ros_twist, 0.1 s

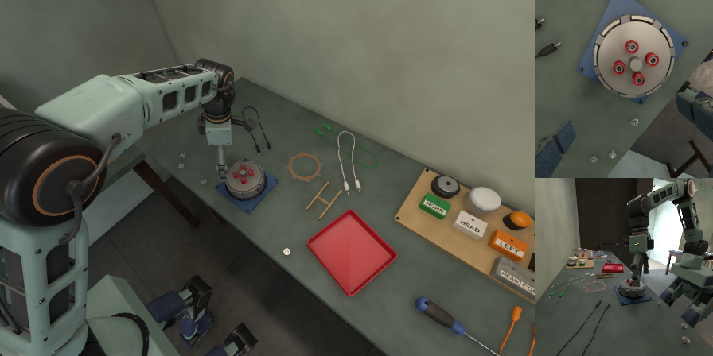R 519 174 112, -12 12 -99, -67 -74 -1, 138. Base. Camera 316 -253 689, 35 41 -84, 66 -75 -9

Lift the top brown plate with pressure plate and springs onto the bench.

twist: {linear: {x: 0.022, y: -0.127, z: -0.112}, angular: {x: 0.12, y: 0.15, z: -0.09}}
gripper: {position: 0.138}
cmd_vel: {linear: {x: 0.000, y: 0.000}, angular: {z: 0.00}}
